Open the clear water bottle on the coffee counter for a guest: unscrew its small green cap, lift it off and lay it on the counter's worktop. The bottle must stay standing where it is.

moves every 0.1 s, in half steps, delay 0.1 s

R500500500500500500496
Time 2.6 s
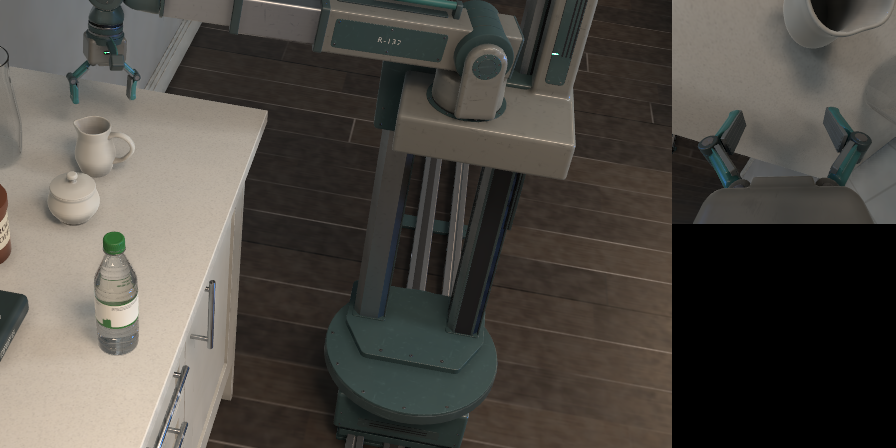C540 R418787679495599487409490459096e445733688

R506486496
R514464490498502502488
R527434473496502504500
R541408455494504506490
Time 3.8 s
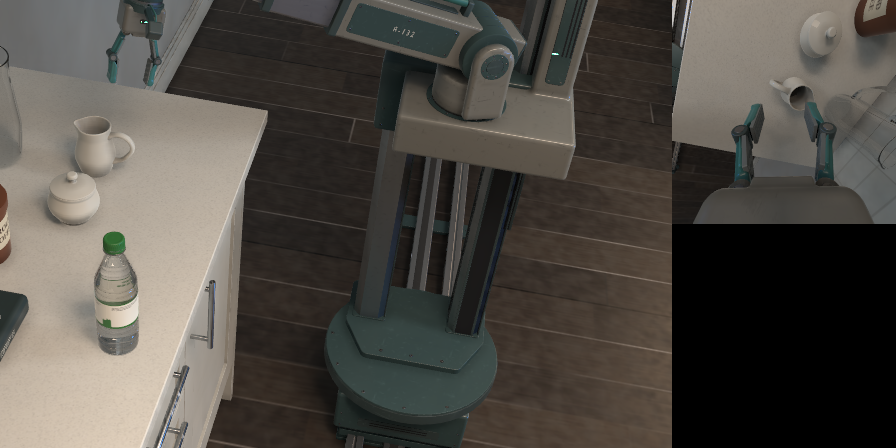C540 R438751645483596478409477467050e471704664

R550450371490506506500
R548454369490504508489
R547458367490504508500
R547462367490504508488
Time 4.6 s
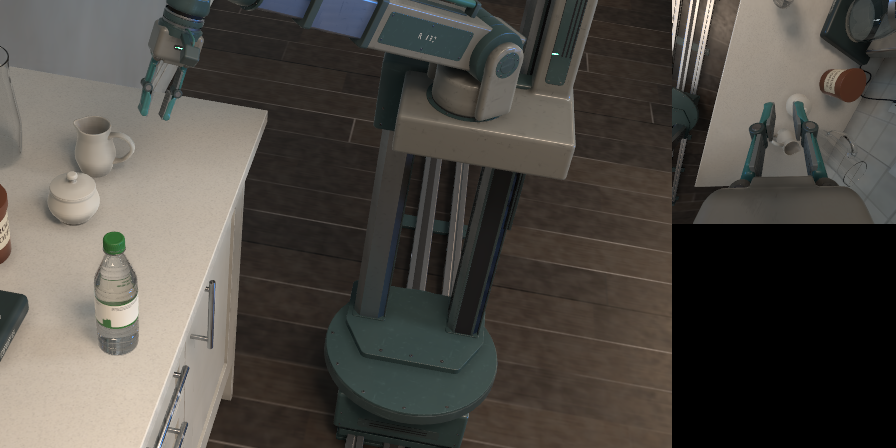C540 R455737599473592470409465475023e489695628

R543478361490504508500
R543480361490504506500
R538484373492504506500
R534486389492504506500
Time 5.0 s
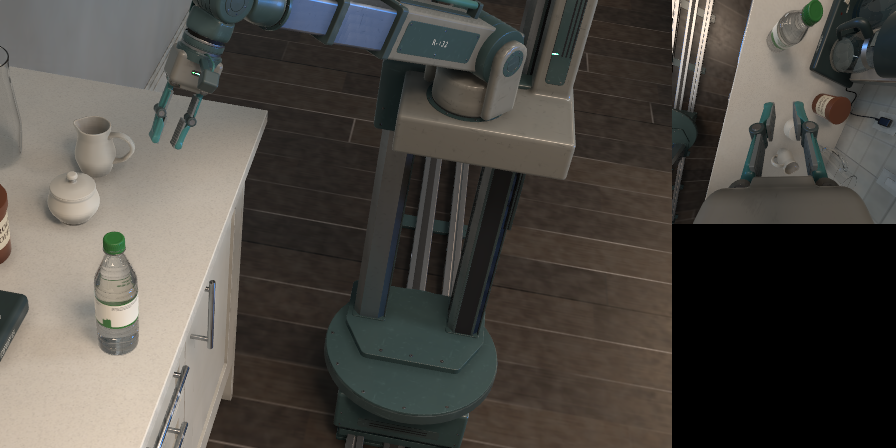C540 R462733575468589466411460479023e497693610

R524490418
R517492440494502502500
R511496464
R506498480
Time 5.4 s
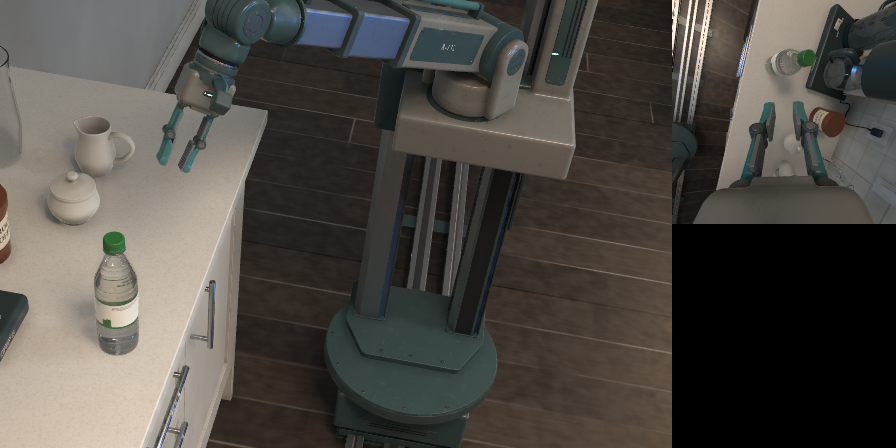C540 R466732562466587464411458482023e501692600

R504498490
hold
hold
R500500500
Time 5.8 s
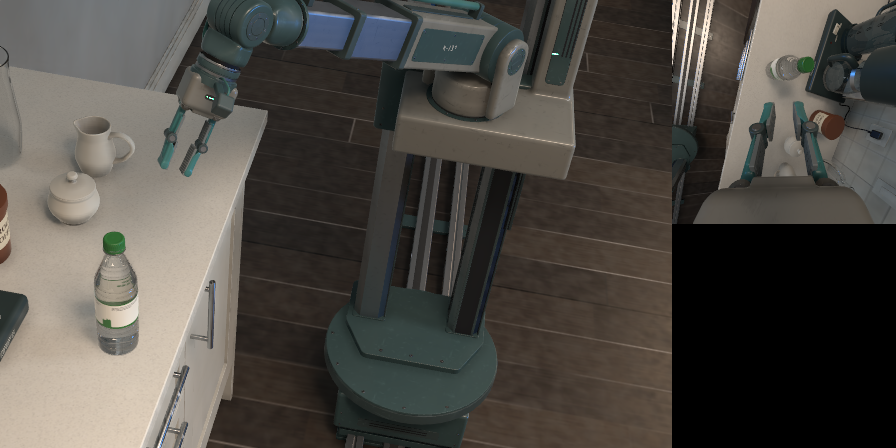C540 R466732561466587464411458482023e501692599

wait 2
R492504492500508496500
R480510478500520488500
R463518461502534476500
R449524445505548464500
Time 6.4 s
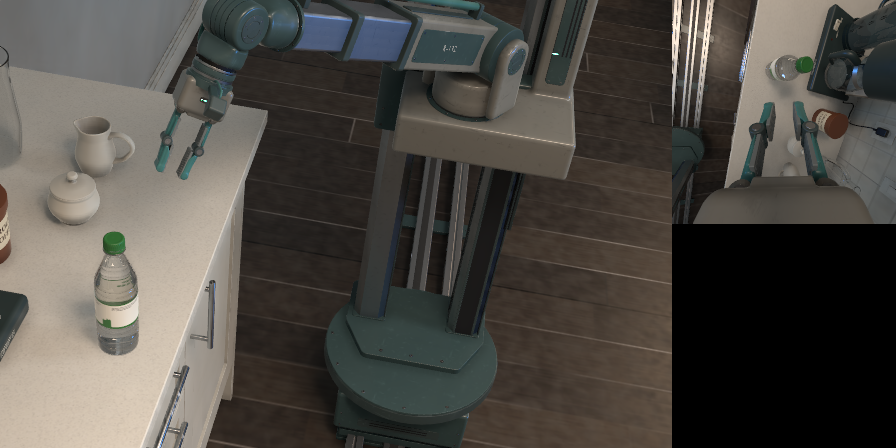C540 R463733558468589467407464491023e497692594

R441526437513558456500
R439528433519562452500
R443526437523560456500
R449524445525554462500
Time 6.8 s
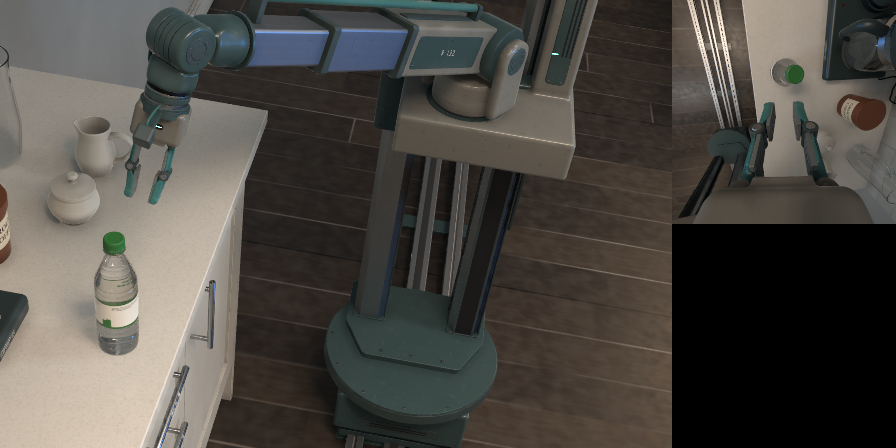C540 R453738547485598484403489523023e478690573

R459518457523544470500
R469512469520534478500
R482508480514522486500
R490504490508512492500
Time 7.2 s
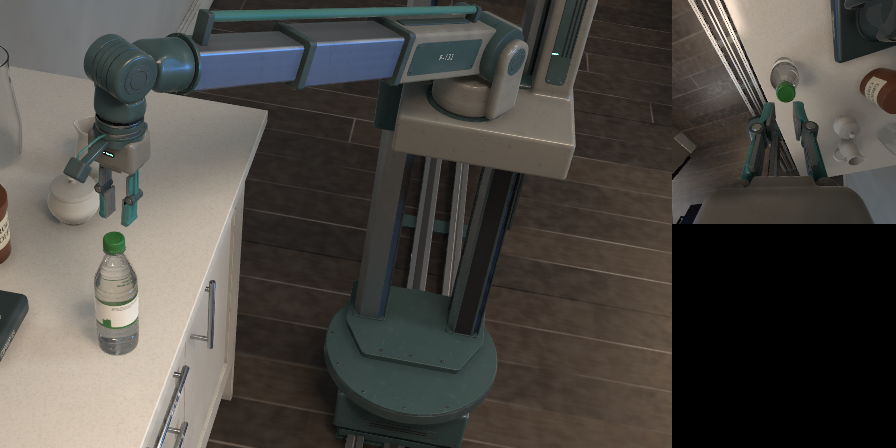C540 R447740541498600499410499544023e464691559

R496502496
hold
hold
R500502500
R500516500
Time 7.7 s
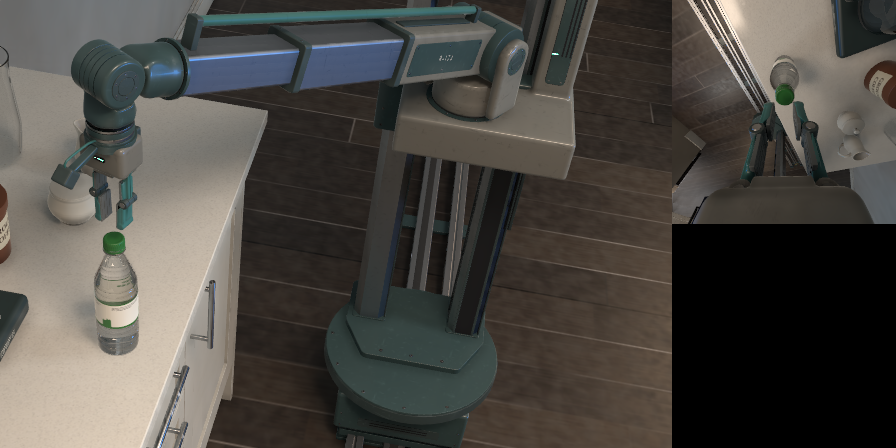C540 R446741540500600500411500546023e463691558

R498530500
R498542500
R498544500
R500538500
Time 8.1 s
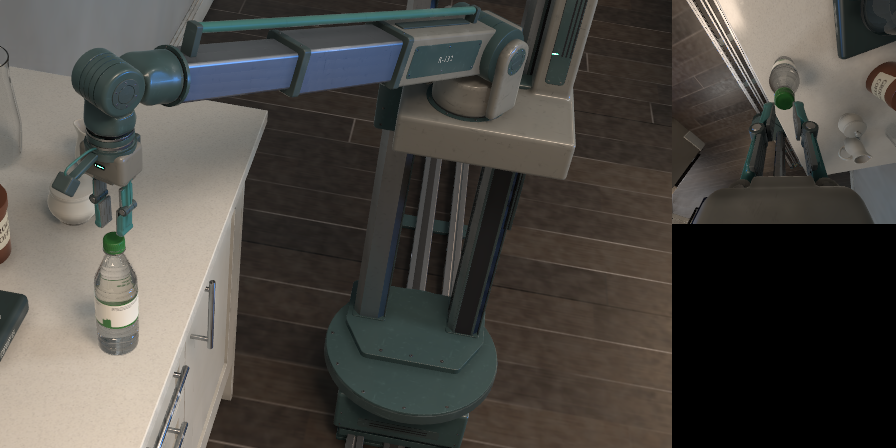C540 R446746540500600500411500546023e463697558

R500528500
R498522500
R498524500
hold
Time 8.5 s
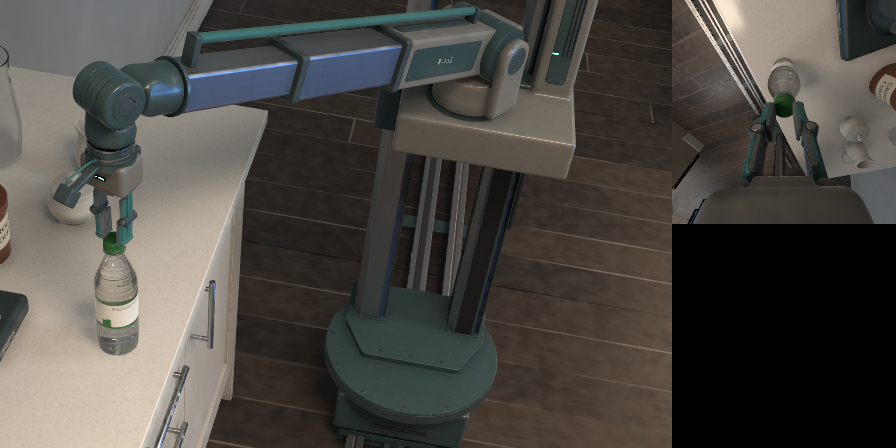C540 R446749540500600500411500546023e463699558

R498526500
hold
hold
R498528498
R498530498
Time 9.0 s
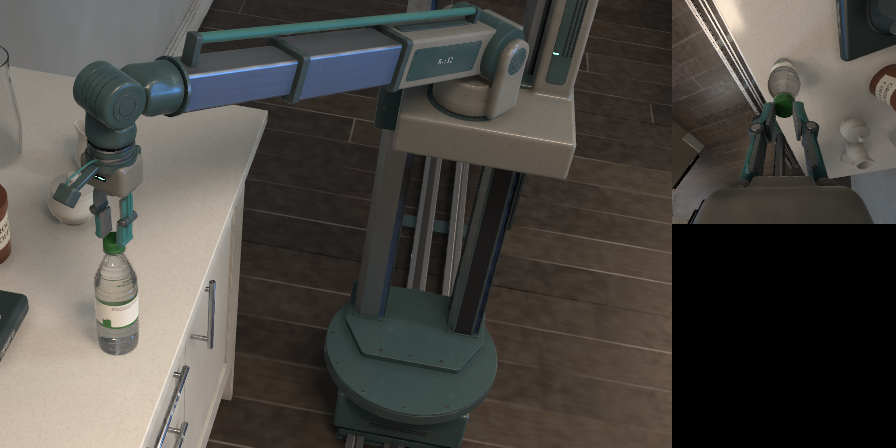C540 R446749540500600499411500546023e462699558

hold
R498532498502494498500
R498532498502454498500
R498532500502410500500
R498532500502376500500
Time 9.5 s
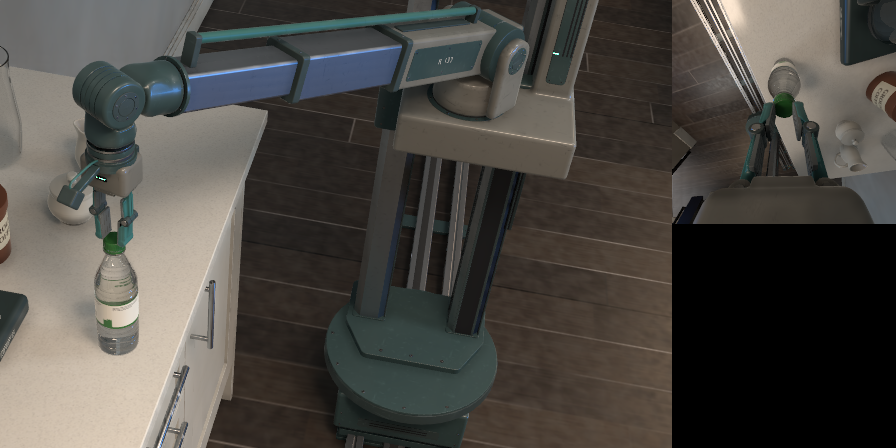C540 R446749540500600500406500533024e462699558

R498532500502366500500
R496532498502380500500
R496532498502406498500
R498532498502442498500
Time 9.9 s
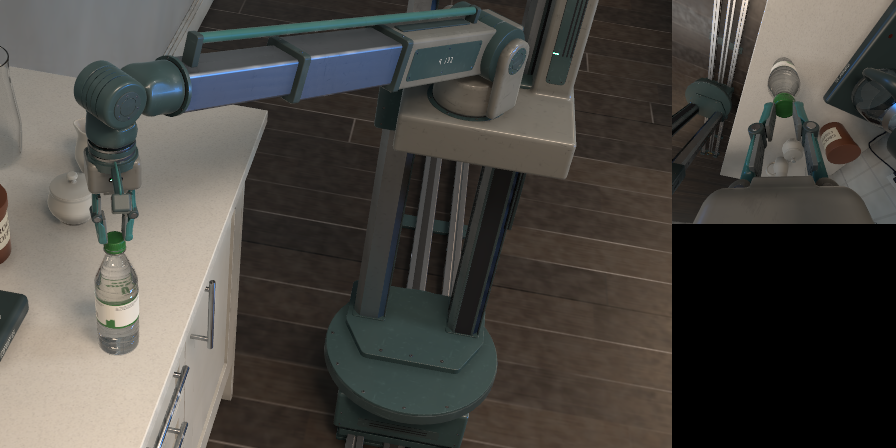C540 R446749541499600500410499457024e463699558

hold
hold
hold
hold
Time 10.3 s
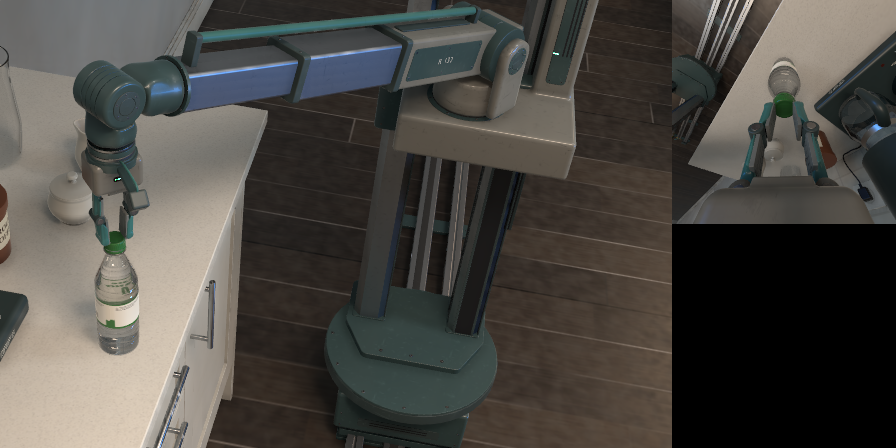C540 R446749541500600500416500446023e462699558

R498518498
R498506498
R498500498
R500496500500500500518
R500496500
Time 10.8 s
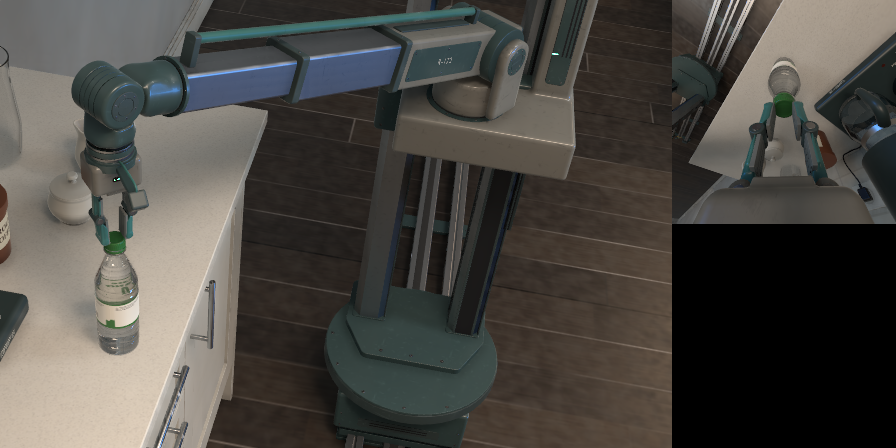C540 R446749540500600500416500446022e462698558

hold
hold
hold
hold
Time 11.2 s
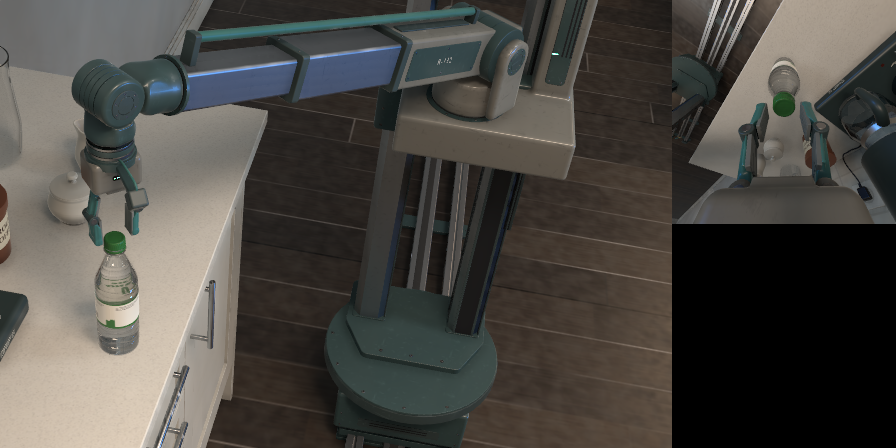C540 R446748540500600500416500446041e463698558

R500502500
R500508500
R500516500
R500516500
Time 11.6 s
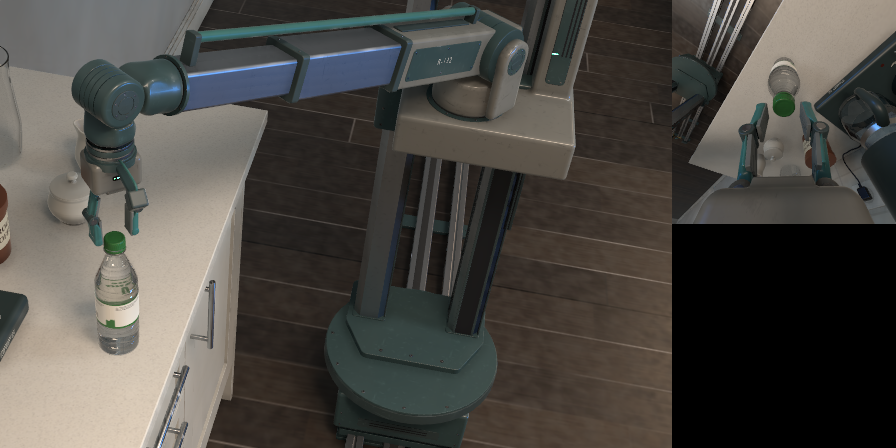C540 R446749540500600500416500446041e463699558

R500512500500500500460
R500506500
hold
R500502500
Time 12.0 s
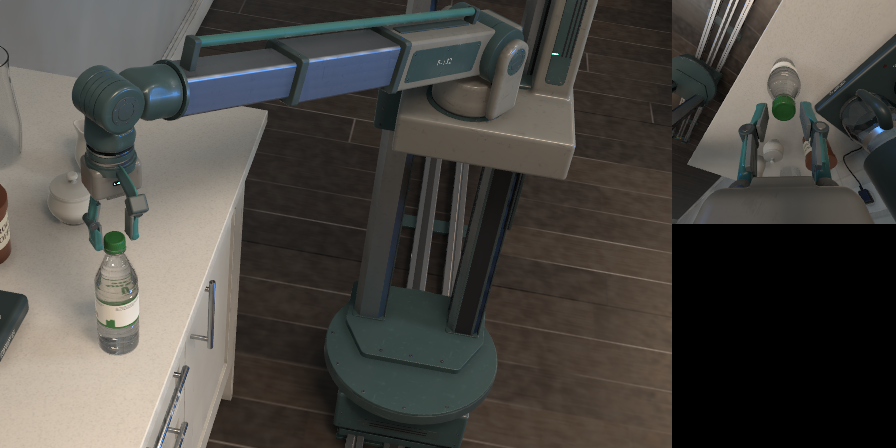C540 R446750540500600500416500446040e463700558

hold
hold
R500502500
R500512500
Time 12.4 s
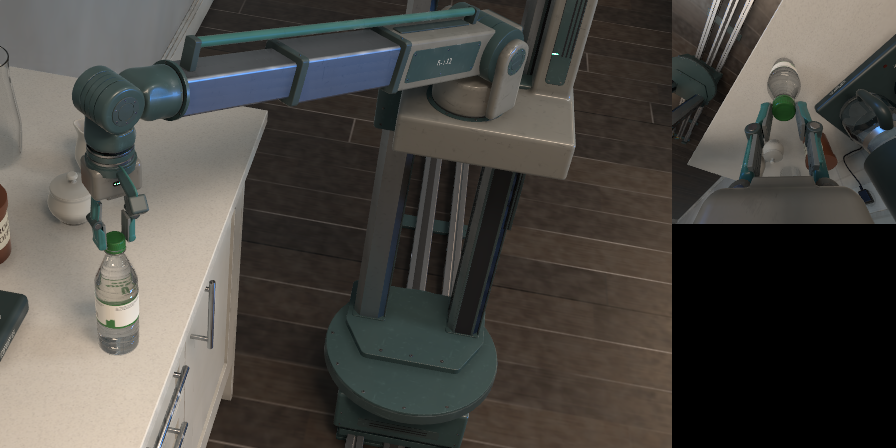C540 R446751540500600500416500446030e463700558

R498520498500492500500
R498520498500452500500
R498520498500408500500
R498520498500376500500
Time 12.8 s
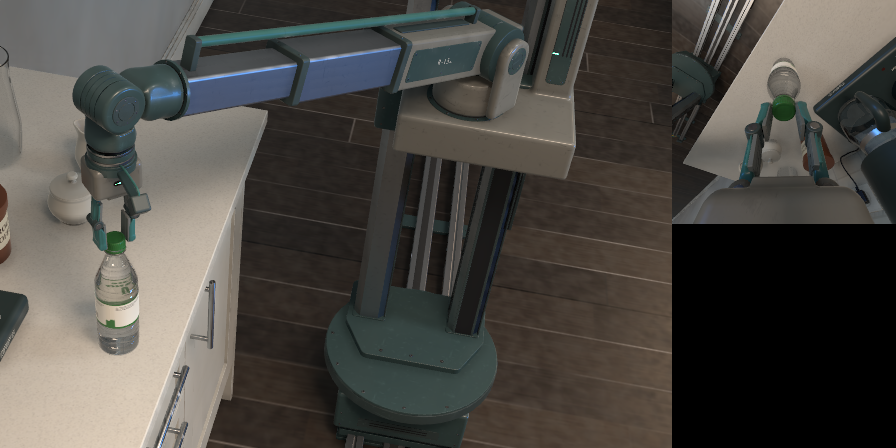C540 R446751540500600500424500435030e462700558

R498520498500364500500
R498518498500360500500
R498518498500358500500
R498518498502358500500
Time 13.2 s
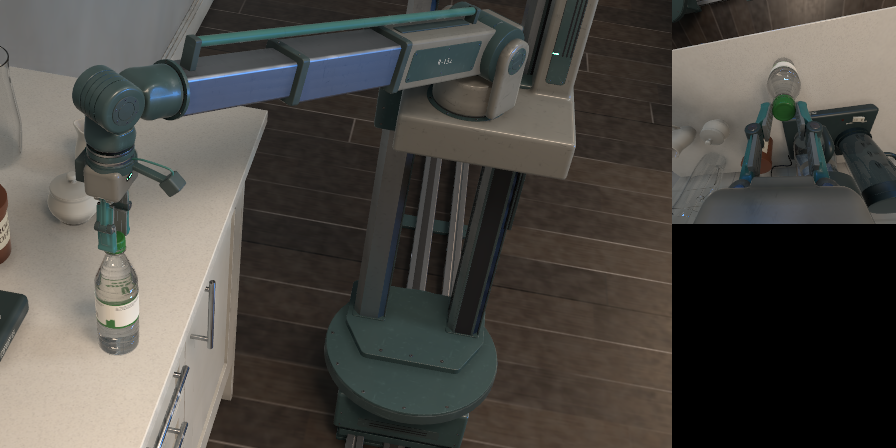C540 R446750540500600500494500400030e462700558

R498518500502358500500
R498516500500358500500
R498516500500358500500
R498516500500358500500
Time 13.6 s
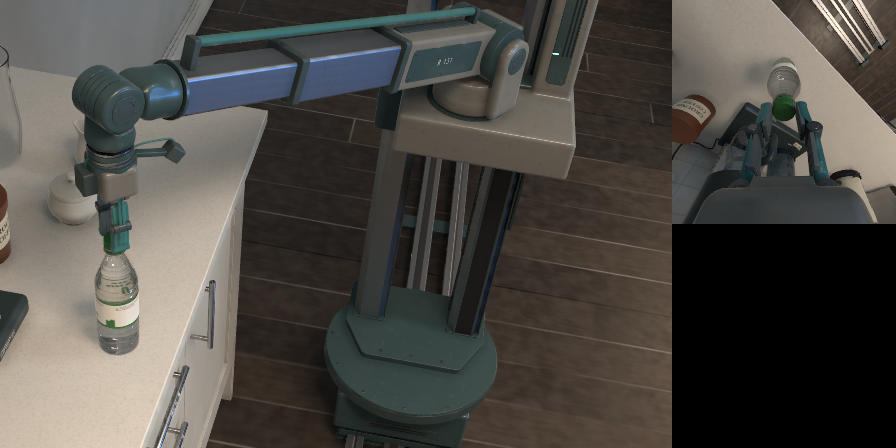C540 R446750540500600500570500429030e462700558

R498516500500360500500
R498516500500360502500
R498514500500358502500
R498514500500358502500
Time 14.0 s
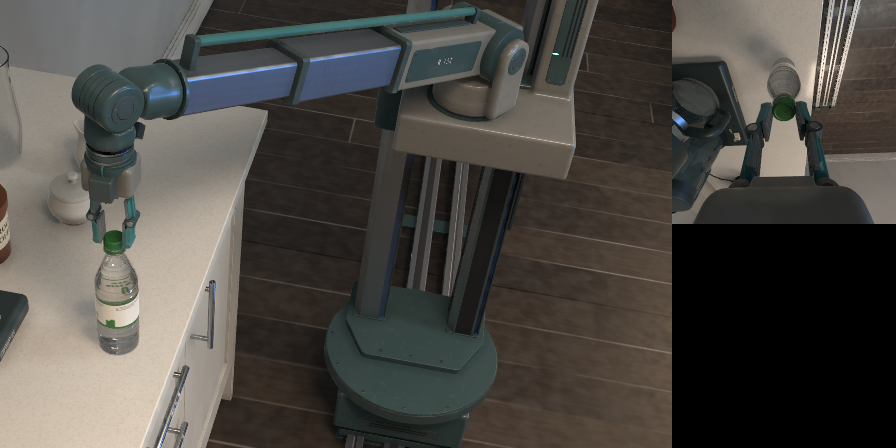C540 R446750540500600499600500504030e462700558

R498514500502358500500
R498514500500358502500
R498514500500358502500
R498512500500360502500
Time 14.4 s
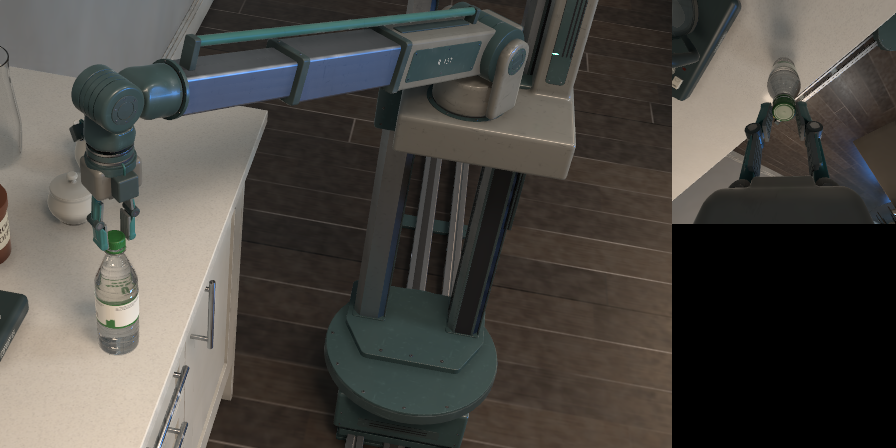C540 R446750540500600500563500577030e462700558

R498512500500360500500
R498512500500358500500
R496510500500366500500
R496500500500404500500
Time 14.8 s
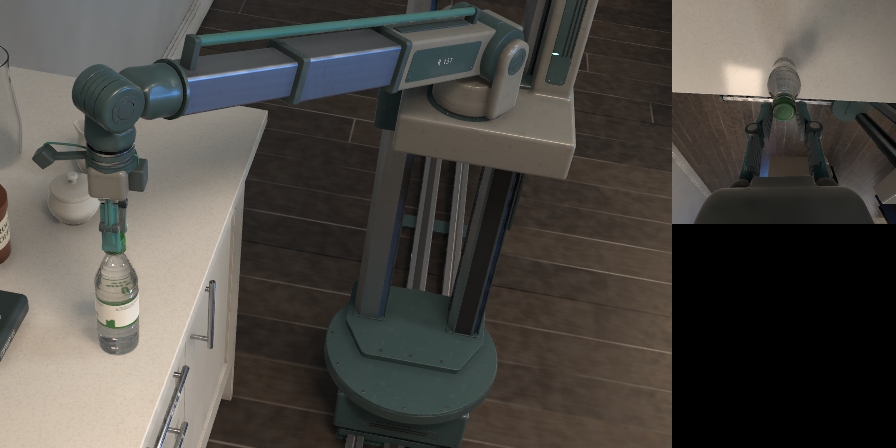C540 R446750540500600500485500599030e462699558

R498490500
R500484500
R500478500
R500484500
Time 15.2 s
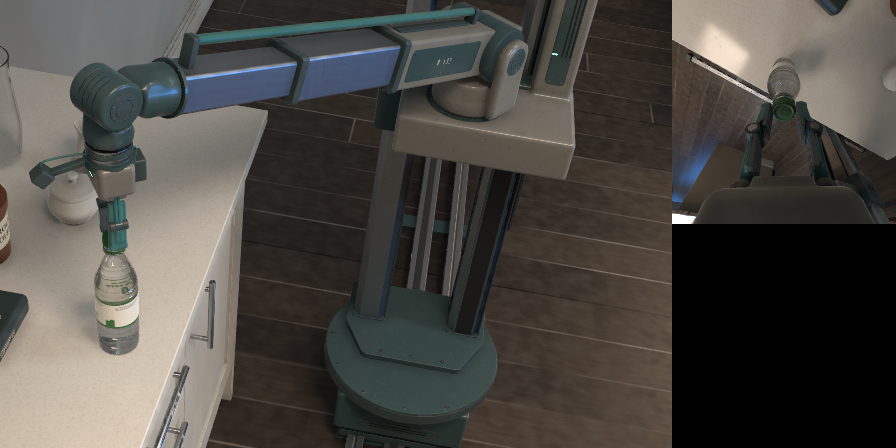C540 R446748540500600500456500590030e462697558

hold
hold
hold
hold
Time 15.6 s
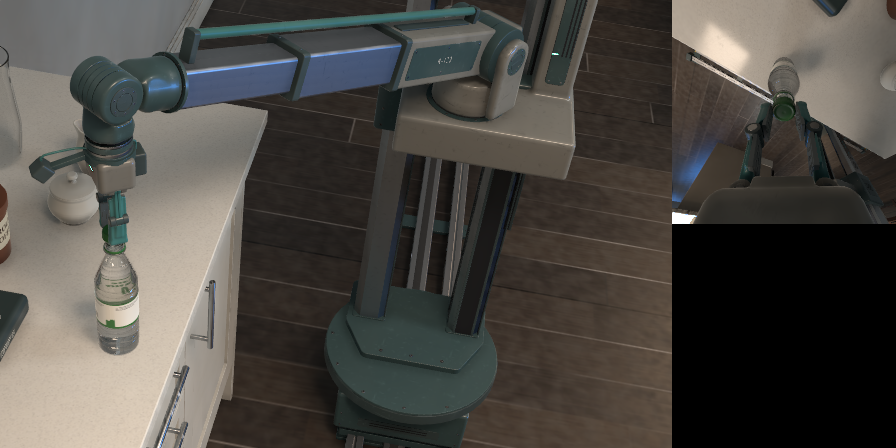C540 R446747540500600500455500590030e462696558

R500494524
R501490550
R502490586
R502502610
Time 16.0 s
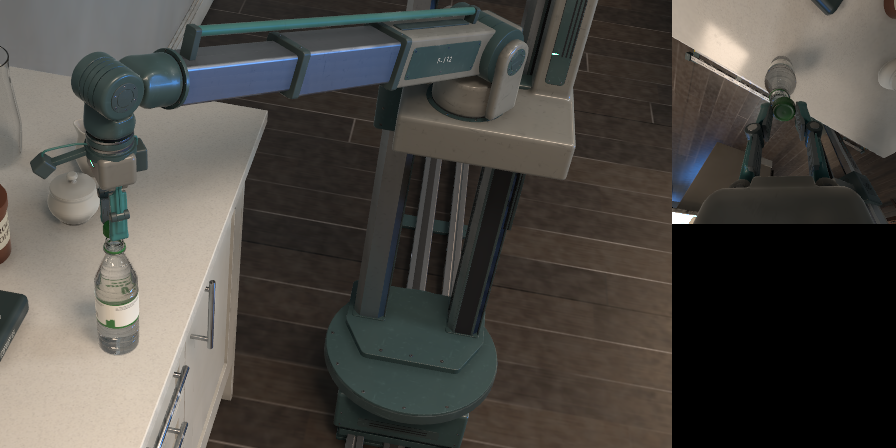C540 R446746545500600500455500589030e463695565

R502534620
R502572614
R502610590
R501634564
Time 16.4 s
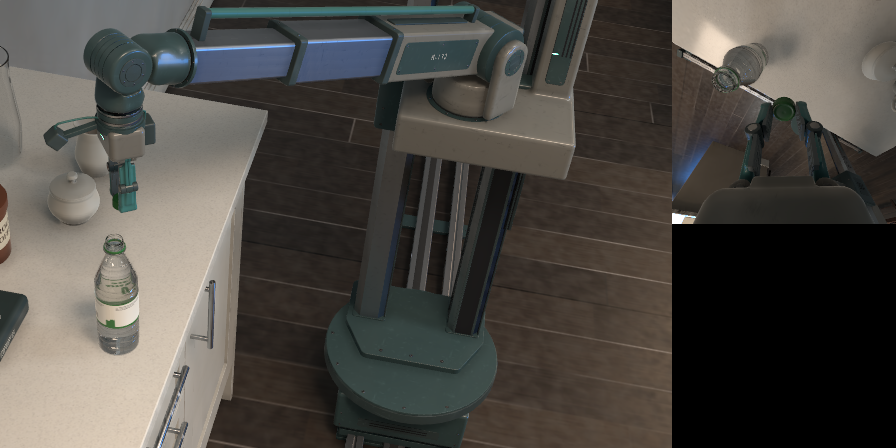C540 R446750563500600500455500590030e464700579

R501648540
R500650524
R500644516
R500632508
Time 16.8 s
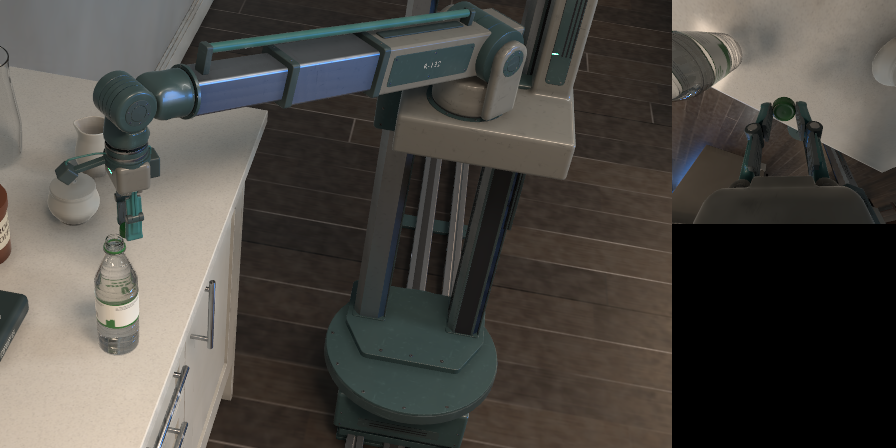C540 R446778572501600500455500590030e465727588

R500610504
R500586502
R500560502
R500544502
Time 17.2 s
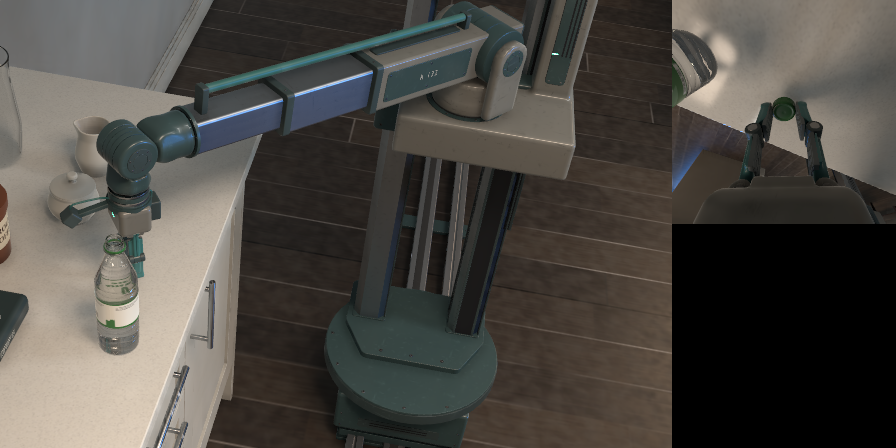C540 R446797573501600500455500590030e465742589

R500528500
R500518500
R502510500
hold
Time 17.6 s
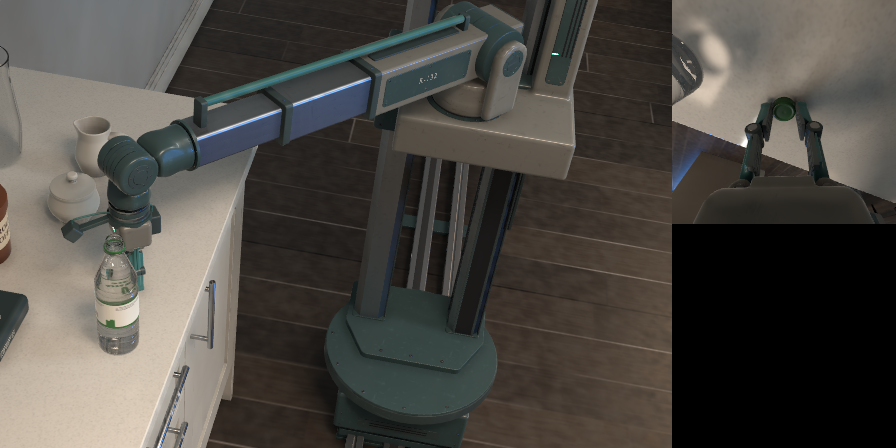C540 R446802573500600500455500590030e465745589

hold
R500504500500500500527
hold
hold
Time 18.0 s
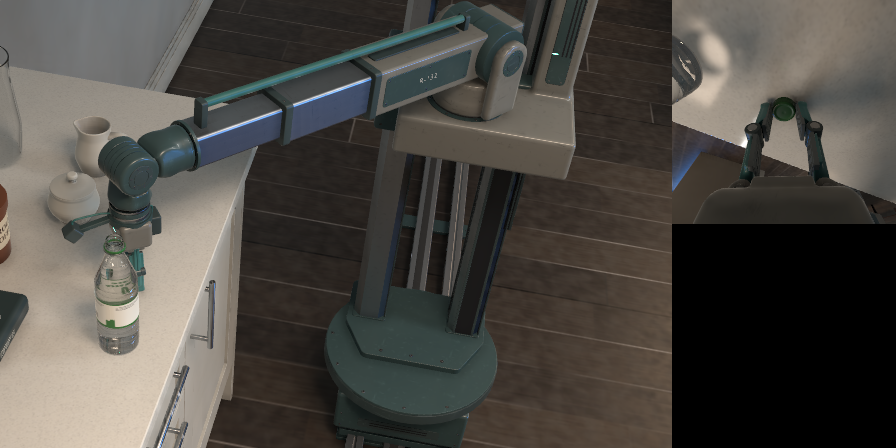C540 R446802573500600500455500590038e465746589

hold
hold
hold
R500490500
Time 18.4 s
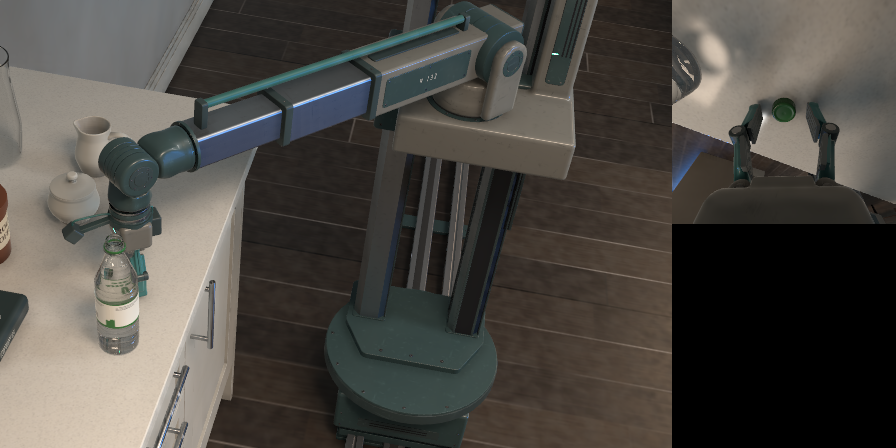C540 R446802573500600500455500590057e466746589

R500472500498500502500
R502446502494500506500
R506420504490500512500
R512400510484500520500
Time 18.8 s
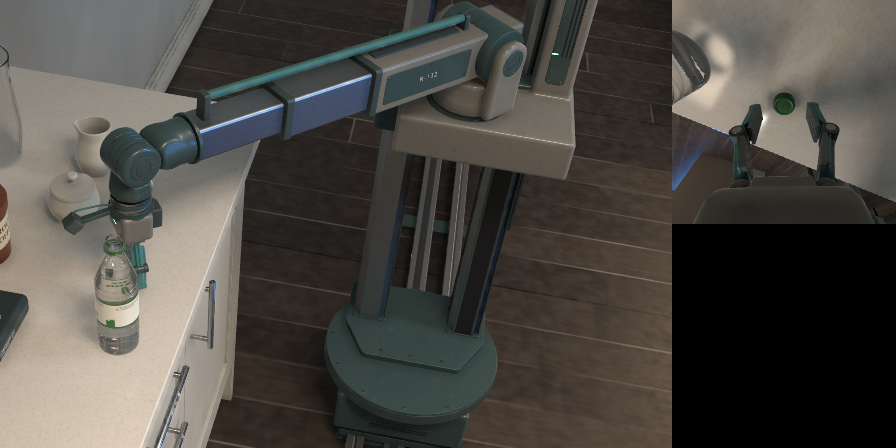C540 R447794574497600497455501590057e468739591

R520388516477500528500
R526392521471500535500
R530404525467500539500
R528424523471500535500
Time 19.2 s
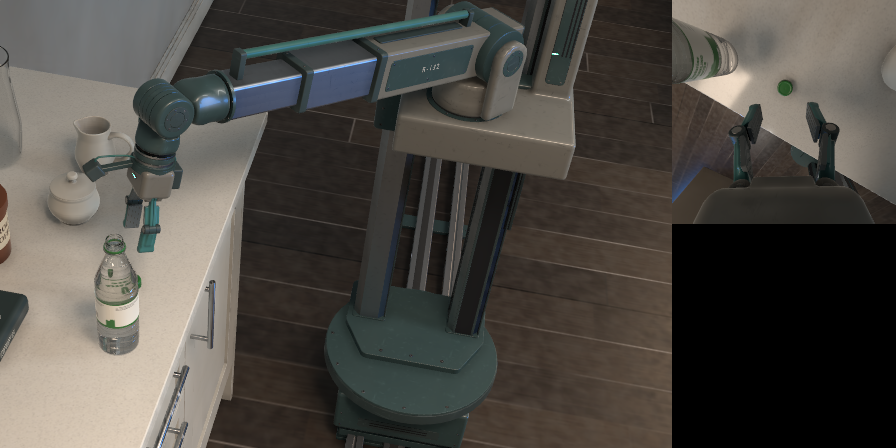C540 R451776577478596482455506589057e482725603

R524446520477500528500
R516466514484500520500
hold
R502494502496500504500
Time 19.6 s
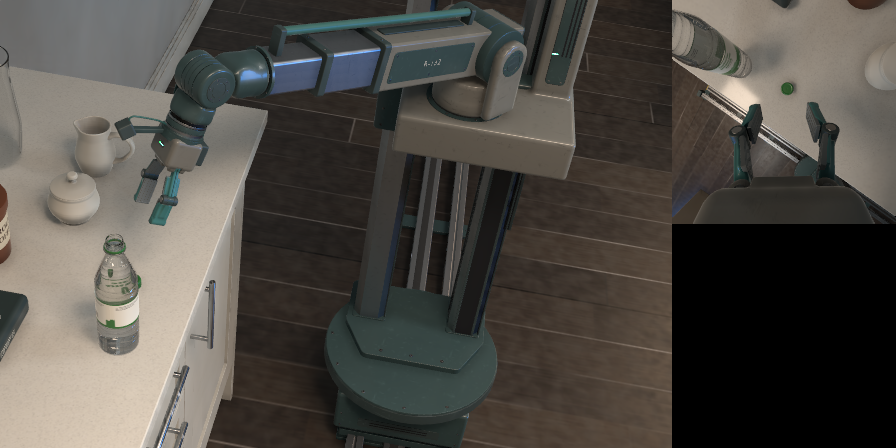C540 R454768579466590472454510588057e491722611

hold
R500500500
hold
hold
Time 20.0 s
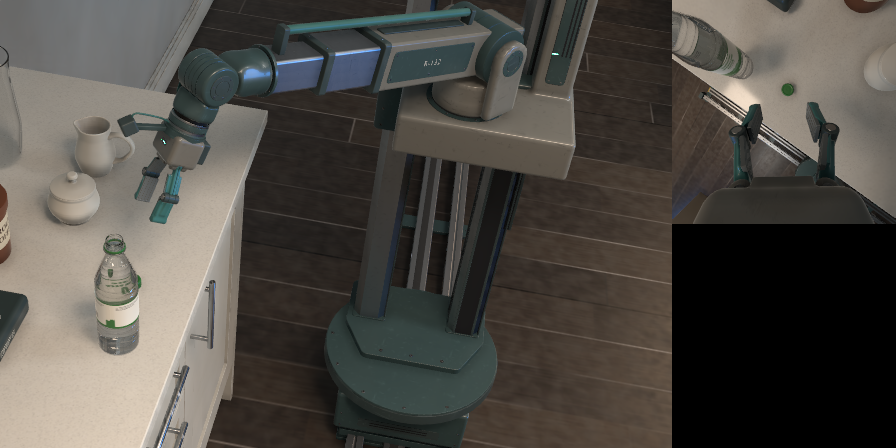C540 R454768580465589471454510588057e493722612

hold
hold
hold
hold
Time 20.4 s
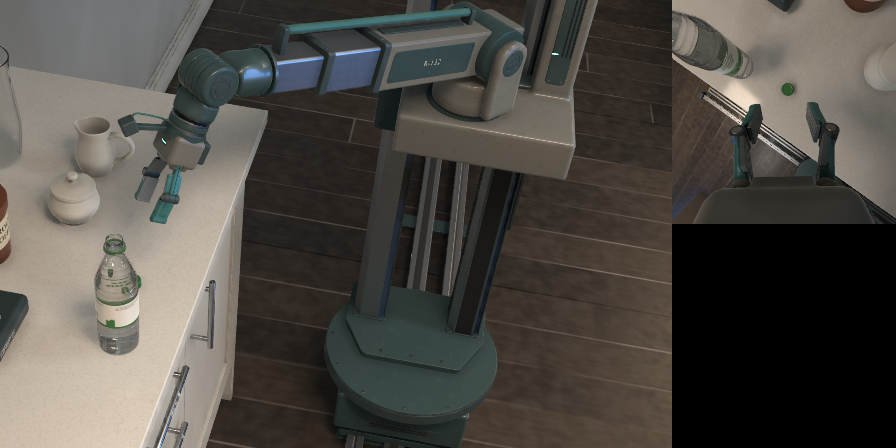C540 R454768580465589471454510588057e493722612

done
